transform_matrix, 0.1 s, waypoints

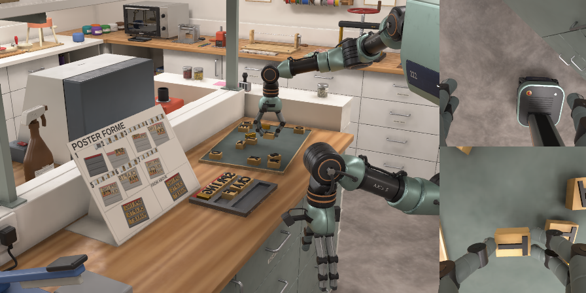R 357 -676 65, 0 0 -100, 88 -48 0, 37, tips 0 -27 146, 12 27 146, -12 27 147. L 497 281 107, 0 0 -100, 0 -100 0, 126, tips 0 75 145, 12 -74 147, -12 -74 147. Base. Camera 865 1232 760, -15 -92 -36, -99 16 0
right matrix: 0.480 0.877 -0.002 0.357 0.877 -0.480 -0.001 -0.676 -0.002 -0.001 -1.000 0.065; gripper: 0.037; thumb: 0.000 -0.027 0.146; index: 0.012 0.027 0.146; middle: -0.012 0.027 0.147
left matrix: 1.000 0.000 -0.002 0.497 0.000 -1.000 0.000 0.281 -0.002 0.000 -1.000 0.107; gripper: 0.126; thumb: 0.000 0.075 0.145; index: 0.012 -0.074 0.147; middle: -0.012 -0.074 0.147
base: 0.000 0.000 0.000

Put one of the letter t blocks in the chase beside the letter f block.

right matrix: 0.467 0.884 -0.001 0.374 0.884 -0.467 0.006 -0.647 0.005 -0.004 -1.000 0.074; gripper: 0.023; thumb: 0.000 -0.017 0.143; index: 0.012 0.021 0.145; middle: -0.012 0.018 0.145
left matrix: 1.000 0.000 -0.001 0.497 0.000 -1.000 -0.001 0.282 -0.001 0.001 -1.000 0.107
